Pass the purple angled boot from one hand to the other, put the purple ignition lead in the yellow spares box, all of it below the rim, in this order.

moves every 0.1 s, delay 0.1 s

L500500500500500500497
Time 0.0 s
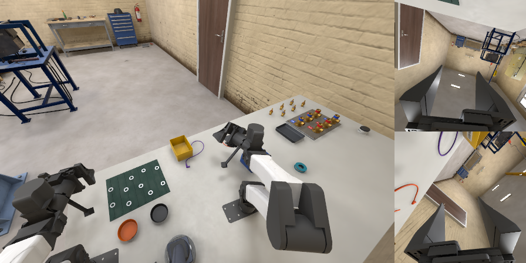C543 R527630380451522585428436475075 L385630330470522593405505468075

L505501501499500499500
L513503503497501498493
L526505506495501496500
L540508510492502494492
L551510513490503493500
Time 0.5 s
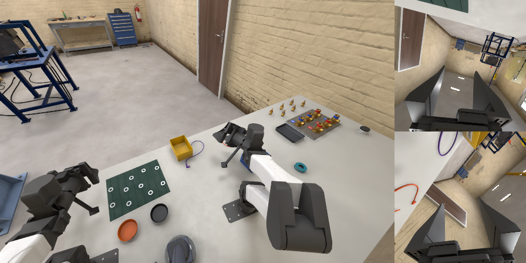C543 R527630380451522585428436475075 L394632333473529592405508469057

L560511514488503492493
L563512514487503492500
L565513514487503492494
L565514514488503493500
L565514514489503495497
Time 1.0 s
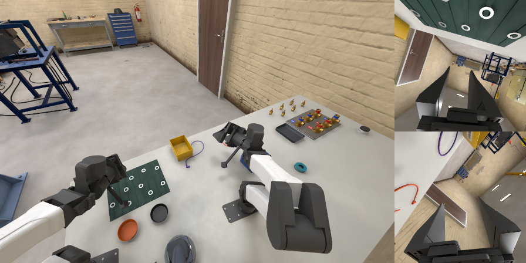C543 R527630380451522585428436475075 L424637339483550585405514472044

L565515513489503496500
L564515512489503498500
L560514511490503500500
L555512511492503501500
L548509510494502502500
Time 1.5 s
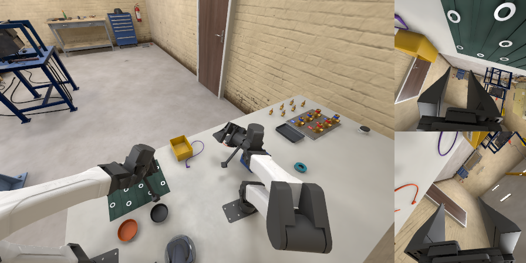C543 R527630380451522585428436475075 L453643345489563577404513475041

L541507508495502502500
L541507508495502503500
L548509511494503504500
L552509513494503505500
L552509512495503505500
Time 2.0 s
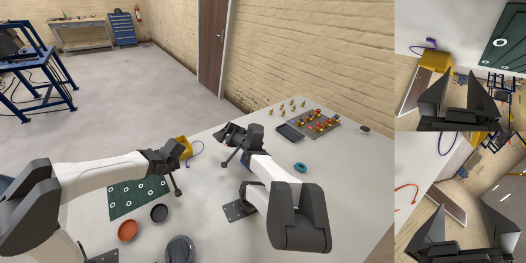C543 R527630380451522585428436475075 L476647350489569571403506479041

L543508509497502505500
L531506507498502504500
L518504504499501503500
L508502502
hold
